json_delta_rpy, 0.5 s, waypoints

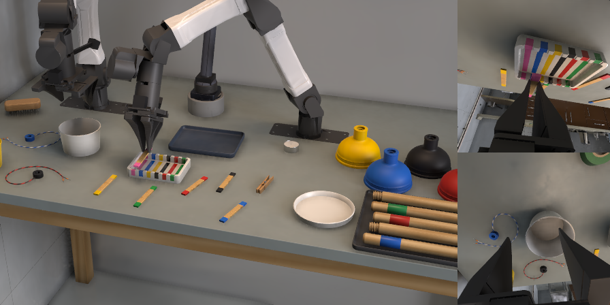R 266 -249 115, -5 -1 -100, 1 100 -1, 75. L 354 -30 57, 50 2 -87, -3 100 1, 11. Camera 1811 597 890, -85 -25 -47, -28 96 0

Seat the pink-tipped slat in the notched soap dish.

{"right": {"position": {"x": -0.3, "y": 0.2, "z": 0.4}}, "left": {"position": {"x": -23.3, "y": -15.9, "z": -11.8}, "rotation": {"roll": -0.1, "pitch": 0.1, "yaw": -1.2}, "grip": 0.10}}
